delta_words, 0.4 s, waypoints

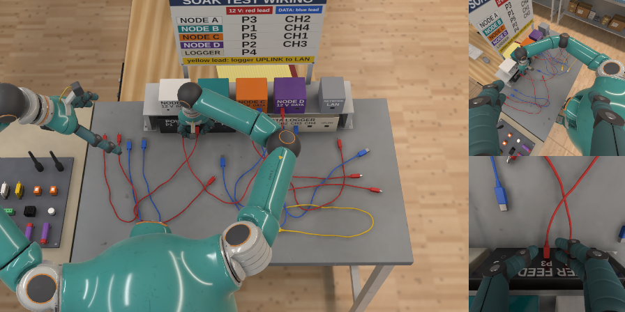R -150 1502 964, -1 99 12, -100 0 -6, 26, tips 0 -22 146, 12 21 147, -12 21 147. L -308 1019 676, 55 78 30, 48 0 -88, 126, tips 0 75 145, 12 -74 147, -12 -74 147. Base. Camera 2433, -2 86 50, 100 2 0

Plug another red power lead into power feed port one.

R right 1 up 11 near 85 tipaway 0 close 1t500500500i500500500m500501500 L right 0
